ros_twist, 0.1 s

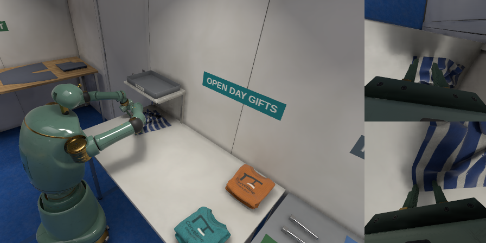R 590 -29 14, -1 0 -100, 99 -10 -1, 35. L 668 204 32, 39 -1 -92, 92 0 39, 35. Base. Camera -31 -1174 997, 56 60 -56, 76 -65 5

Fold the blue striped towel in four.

right_twist: {linear: {x: 0.000, y: 0.000, z: 0.000}, angular: {x: 0.00, y: 0.00, z: 0.00}}
right_gripper: {position: 0.034}
left_twist: {linear: {x: -0.001, y: -0.007, z: -0.025}, angular: {x: 0.00, y: 0.00, z: 0.00}}
left_gripper: {position: 0.035}
cmd_vel: {linear: {x: 0.000, y: 0.000}, angular: {z: 0.00}}
